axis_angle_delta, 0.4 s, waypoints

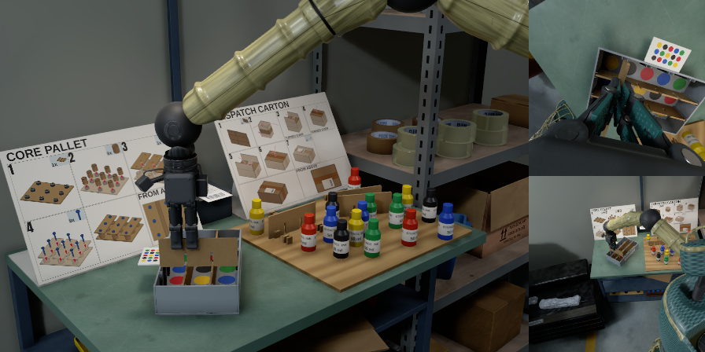R 915 21 138, -1 1 -100, 36 -93 -1, 3. Base. Camera 368 1042 670, 33 -88 -33, -94 -35 0

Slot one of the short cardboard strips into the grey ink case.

position: 1.0 0.3 -2.3; rotation: -0.47 0.88 0.00 6.3; gripper: 0.0
base: 0.0 0.0 0.0
